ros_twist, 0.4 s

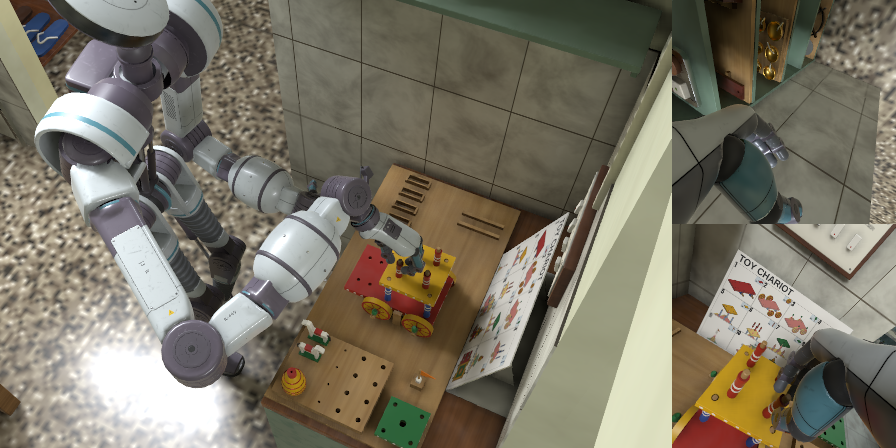R 664 -107 1091, 2 0 -100, 99 -14 2, 20, tips 21 38 153, 34 78 154, 9 78 154. L 332 275 711, -44 83 -34, -71 -9 70, 56, tips 22 -19 153, 30 -96 155, 6 -96 154. Base. Camera 834 -949 2585, -19 50 -84, 95 31 -3

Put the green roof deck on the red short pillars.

right_twist: {linear: {x: 0.025, y: -0.077, z: 0.025}, angular: {x: 0.01, y: 0.00, z: 0.36}}
right_gripper: {position: 0.025}
right_thumb: {thumb_x: 0.000, thumb_y: -0.009, thumb_z: 0.000}
right_index: {index_x: 0.000, index_y: 0.009, index_z: 0.000}
right_middle: {middle_x: 0.000, middle_y: 0.009, middle_z: 0.000}
left_twist: {linear: {x: 0.000, y: 0.000, z: 0.000}, angular: {x: 0.00, y: 0.00, z: 0.00}}
left_gripper: {position: 0.056}
left_thumb: {thumb_x: 0.000, thumb_y: 0.000, thumb_z: 0.000}
left_index: {index_x: 0.000, index_y: 0.000, index_z: 0.000}
left_middle: {middle_x: 0.000, middle_y: 0.000, middle_z: 0.000}
cmd_vel: {linear: {x: 0.000, y: 0.000}, angular: {z: 0.000}}
